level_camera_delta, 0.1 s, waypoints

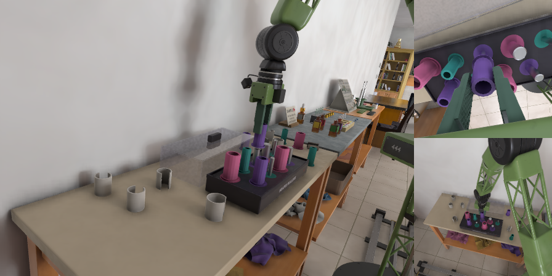R 173 191 741, 0 100 0, 60 0 80, 30. Base. Camera 332, 3 29 96, 99 -11 0

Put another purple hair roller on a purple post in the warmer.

R499511500500499501495 B500500500
